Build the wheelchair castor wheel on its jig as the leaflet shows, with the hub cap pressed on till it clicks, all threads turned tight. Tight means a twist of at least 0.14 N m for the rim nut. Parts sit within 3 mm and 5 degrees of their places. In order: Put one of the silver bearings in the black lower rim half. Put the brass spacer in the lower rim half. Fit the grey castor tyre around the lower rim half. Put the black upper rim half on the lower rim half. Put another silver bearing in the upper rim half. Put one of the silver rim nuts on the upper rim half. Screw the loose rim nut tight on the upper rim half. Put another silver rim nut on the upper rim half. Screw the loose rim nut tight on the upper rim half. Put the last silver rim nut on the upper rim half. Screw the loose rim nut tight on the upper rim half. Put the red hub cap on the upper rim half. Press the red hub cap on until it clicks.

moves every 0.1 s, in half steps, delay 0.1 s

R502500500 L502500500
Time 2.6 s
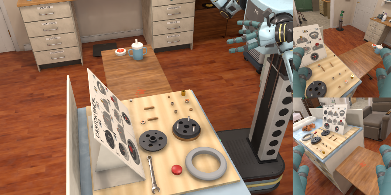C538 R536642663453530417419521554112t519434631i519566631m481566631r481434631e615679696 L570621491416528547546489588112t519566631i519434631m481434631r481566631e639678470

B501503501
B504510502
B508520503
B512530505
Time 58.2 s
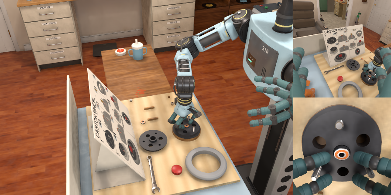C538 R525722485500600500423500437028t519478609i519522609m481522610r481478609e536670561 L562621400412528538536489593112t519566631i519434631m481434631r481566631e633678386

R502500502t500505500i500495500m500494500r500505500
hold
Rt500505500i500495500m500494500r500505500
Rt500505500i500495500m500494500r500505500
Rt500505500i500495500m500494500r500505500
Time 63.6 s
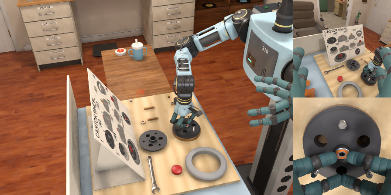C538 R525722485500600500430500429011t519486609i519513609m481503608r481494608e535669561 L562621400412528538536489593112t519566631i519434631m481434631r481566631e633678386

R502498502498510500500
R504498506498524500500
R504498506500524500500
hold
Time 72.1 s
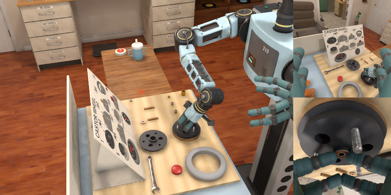C538 R523719484453585524454500411011t519486609i519513609m481504609r481493609e530649541 L562621400412528538536489593112t519566631i519434631m481434631r481566631e633678386

R500502502500484500500
R500502502500484502500
R500502502500486502500
R500502502500490500500
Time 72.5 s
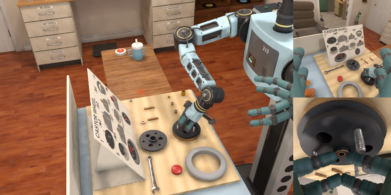C538 R523719484451585520462499408011t519486609i519513609m481504609r481493609e529648542 L562621400412528538536489593112t519566631i519434631m481434631r481566631e633678386

R500502502500494500500
hold
hold
R500500504498498500500
R500498504496498500500
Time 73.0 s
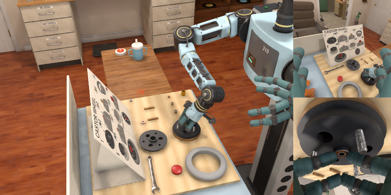C538 R523719483451585519464499407011t519486609i519513609m481504609r481493609e529648543 L562621400412528538536489593112t519566631i519434631m481434631r481566631e633678386

R500496504496504498500
R500494506496510498500
R500496506498518496500
R502498506498524496500
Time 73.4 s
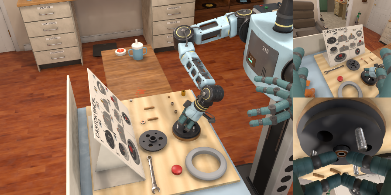C538 R523718484452586518462498408011t519486610i519513609m481504609r481493609e529648544 L562621400412528538536489593112t519566631i519434631m481434631r481566631e633678386

R504500506498526496500
R504500504496522496500
R504500504498516496500
R502500504498508498500t500507495
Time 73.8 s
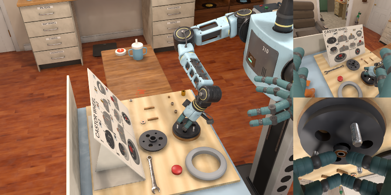C538 R523718485458588524448498414011t519485610i519512608m481504609r481493609e530650543 L562621400412528538536489593112t519566631i519434631m481434631r481566631e633678386

hold
hold
R502498502506500500500e501490486
R502494500514500501500e504490472
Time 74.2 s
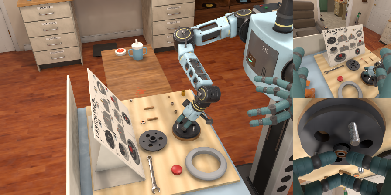C538 R523718485459588524446498416011t519485610i519512608m481504609r481493609e530650543 L562621400412528538536489593112t519566631i519434631m481434631r481566631e633678386

R502492498518502501500
R502494498516502501500
R502498500510502501500
hold
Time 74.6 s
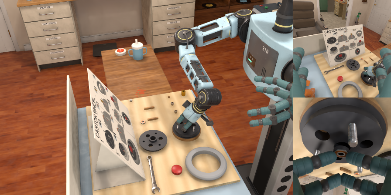C538 R524717484459585533446506416011t519485610i519512608m481504609r481493609e531649538 L562621400412528538536489593112t519566631i519434631m481434631r481566631e633678386

R500502502502500500500
R502502502t500508494i500491493
R502502502
hold
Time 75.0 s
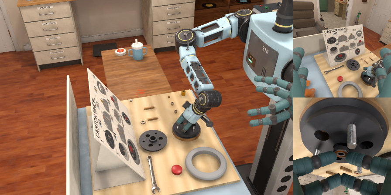C538 R523718484459585534445507417011t519485610i519513608m481504609r481493609e531649537 L562621400412528538536489593112t519566631i519434631m481434631r481566631e633678386

hold
hold
R502500502
hold
R502502502
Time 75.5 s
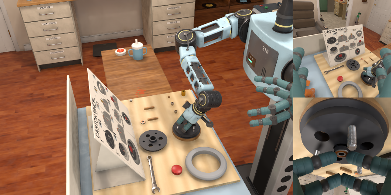C538 R524718484459585534445507416011t519486609i519513609m481504609r481493609e531649537 L562621400412528538536489593112t519566631i519434631m481434631r481566631e633678386

hold
R502502502
R502502502
R502502502
R502502502
